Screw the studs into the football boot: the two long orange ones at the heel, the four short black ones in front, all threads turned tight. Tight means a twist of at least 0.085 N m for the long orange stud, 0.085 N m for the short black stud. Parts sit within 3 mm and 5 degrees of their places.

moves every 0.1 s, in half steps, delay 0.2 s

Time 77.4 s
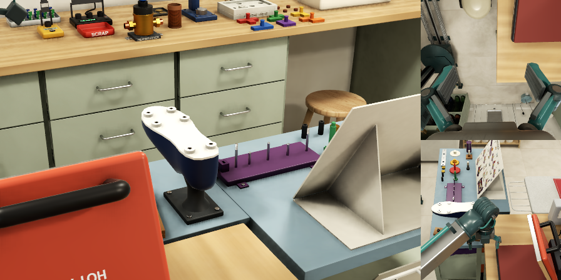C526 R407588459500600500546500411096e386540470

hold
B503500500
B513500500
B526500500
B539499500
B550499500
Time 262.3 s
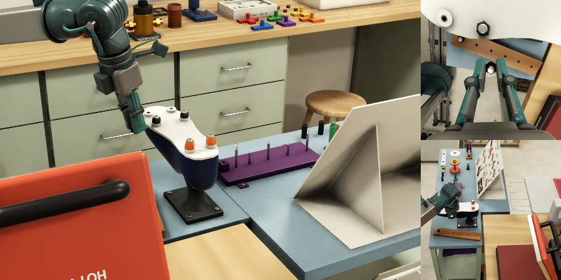C526 R460622529516597518576499435015e430571528

R518494611500360502500
R515516597502372502500
R510530566502396502500
R507530534502426500500
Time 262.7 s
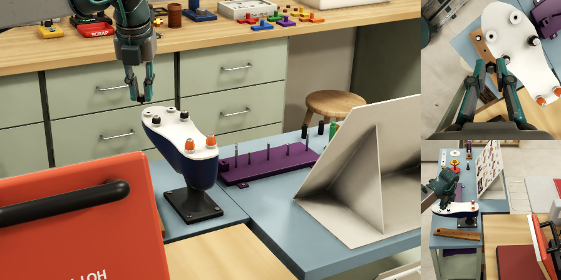C526 R463616544499597523600500505015e442567540

R504520514
hold
hold
hold
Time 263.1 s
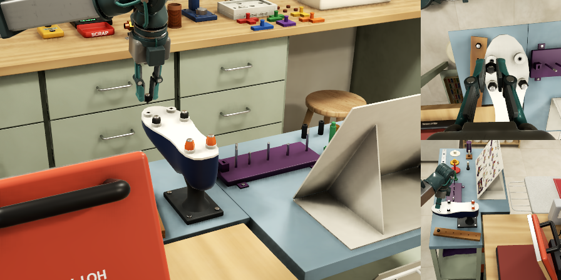C526 R464620550490597522590500543015e447571544

hold
R500502500
R500506500
R500510500
R500514498
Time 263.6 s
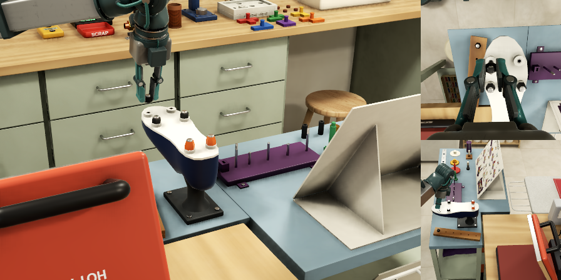C526 R464620550490597522590500544015e447571545

R500516498
R500516498
R500516500
R500516500
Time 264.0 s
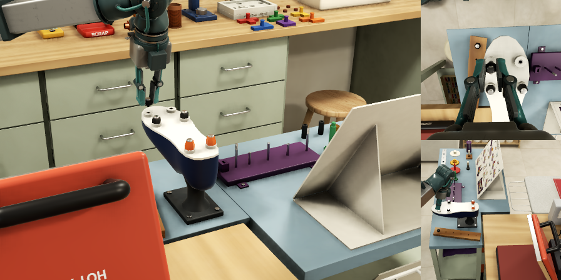C526 R464623550490597522590500544015e447573544

R500516500
R500514500
R500512500
R500510500
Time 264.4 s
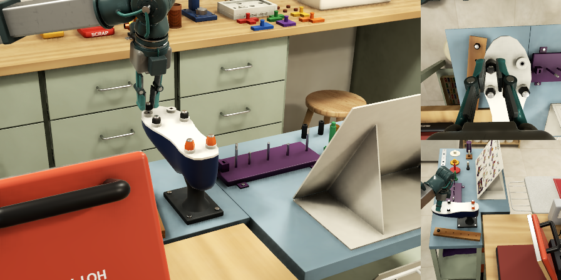C526 R464625550490597522590500544015e447575544

R500510500
R500508500
R500500500
hold
hold
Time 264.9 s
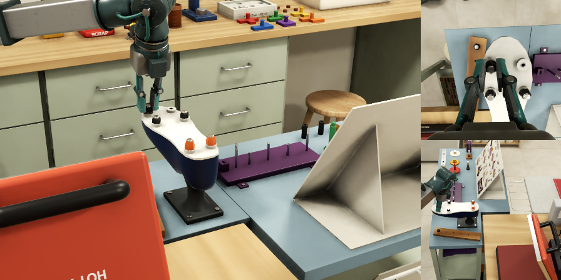C526 R464626550490597522590500544015e447576544

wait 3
R500500500500526500500
R500500500500556500500
R500500500500592500500
R502500500500618500500
R502500500500634500500
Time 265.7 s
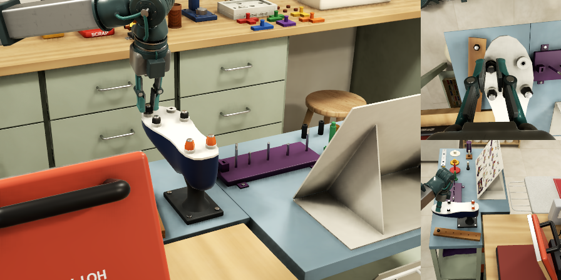C526 R464626550493597523595500530015e444576544

R502500500500640500500
R502500498500642500500
R502500498500642500500
R502500498500642500500
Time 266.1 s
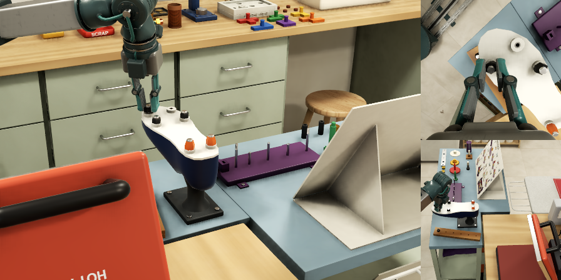C526 R464626550509597522592500462015e434576545

R502500498500644500500
R500500498500644500500
R500500498500644500500
R500500498500644500500
